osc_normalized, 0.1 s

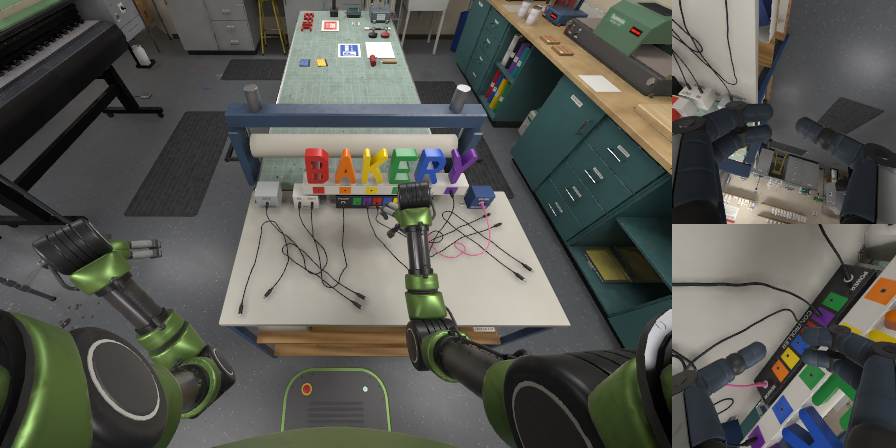R 612 -191 122, 53 23 -81, 53 66 53, 32, tips 0 -25 129, 12 24 130, -12 24 130. L 424 488 243, 48 -12 -87, -10 98 -19, 21, tips 0 20 130, 12 -18 131, -12 -18 131. Base. Head 0 55. Camera 105 1 829, 57 0 -82, 0 -100 0

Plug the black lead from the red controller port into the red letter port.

[-0.064, -0.012, -0.017, 0.110, -0.019, -0.184, 0.50, 0.000, 0.000, 0.000, 0.000, 0.000, 0.000, 0.000, 0.000, 0.000, 0.002, 0.000, -0.001, 0.000, 0.000, 0.000, 0.67, 0.000, 0.000, 0.000, 0.000, 0.000, 0.000, 0.000, 0.000, 0.000, 0.000, 0.000, 0.000, 0.000, 0.000]
